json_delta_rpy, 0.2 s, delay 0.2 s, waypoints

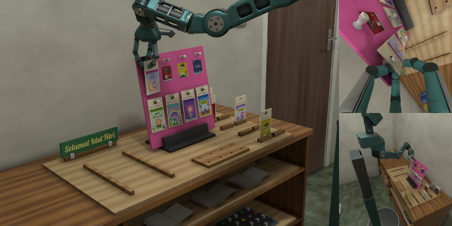R 643 228 364, 19 2 -98, -44 90 -7, 13, tips 0 -9 153, 24 14 151, -8 4 153. Base. Camera -566 1298 676, 68 -67 -30, -71 -70 -4

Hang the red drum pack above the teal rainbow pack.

{"arm": {"position": {"x": -0.8, "y": -0.2, "z": 0.5}, "grip": 0.08, "thumb": {"thumb_x": 0.0, "thumb_y": 0.5, "thumb_z": 0.1}, "index": {"index_x": -0.3, "index_y": 0.4, "index_z": 1.7}, "middle": {"middle_x": 1.0, "middle_y": 0.0, "middle_z": -0.3}}}
